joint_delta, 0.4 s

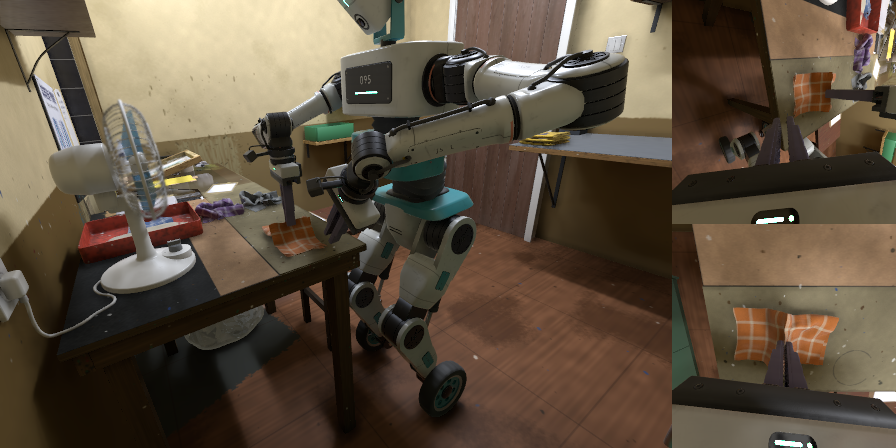R joints 64 19 -75 104 68 -101 87, 393 -40 810, -1 -1 -100, -13 -99 1, 4. L joints 76 70 -94 112 116 -54 28, 381 174 839, -5 -64 -77, 3 -77 64, 12. Torso joints 322. Base. Camera 707 748 1134, -47 -80 -38, -85 53 -6

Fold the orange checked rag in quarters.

R600505476514599503534501 L499499499499499501499500 T501 B500500500
